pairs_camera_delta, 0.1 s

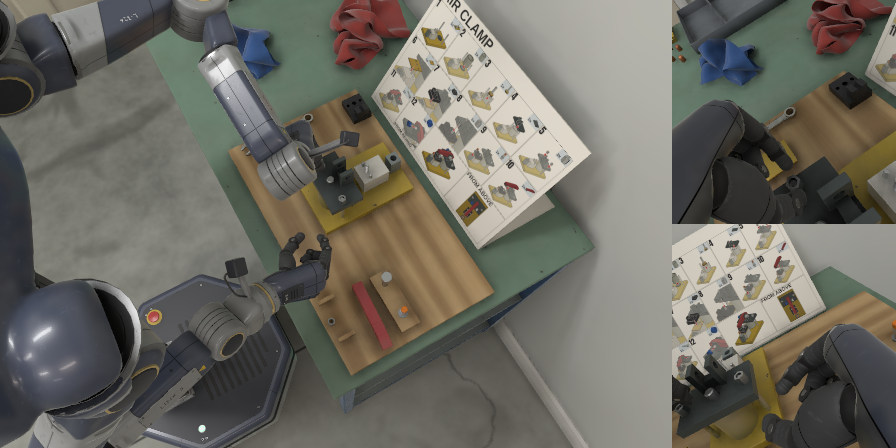R -45 27 970, 9 -64 76, 100 8 -5, 10, tips 15 29 124, 15 64 125, 6 43 74, -10 40 66, -21 39 59. L -35 -127 1040, 29 27 92, 31 88 -36, 9, tips 15 -30 125, 16 -64 125, 6 -43 74, -10 -40 66, -21 -39 60. Base. Camera 1049, -2 -37 -93

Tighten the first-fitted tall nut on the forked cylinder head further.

R: position x=+0 y=+0 z=+0 rotation rx=+0.1 ry=+0.0 rz=+0.0 grip=+1 thumb thumb_x=+0 thumb_y=+1 thumb_z=+0 index index_x=+0 index_y=+0 index_z=+0 middle middle_x=+0 middle_y=+0 middle_z=+0 ring ring_x=+0 ring_y=+0 ring_z=-1 little little_x=+0 little_y=+0 little_z=+0 | L: position x=+0 y=+5 z=+11 rotation rx=+0.0 ry=+0.3 rz=-0.6 grip=-1 thumb thumb_x=+0 thumb_y=+0 thumb_z=+0 index index_x=+0 index_y=+0 index_z=+0 middle middle_x=+0 middle_y=+0 middle_z=+0 ring ring_x=+0 ring_y=+0 ring_z=+0 little little_x=+0 little_y=+0 little_z=+0 | base forward=+0 left=+0 turn_left=+0.0
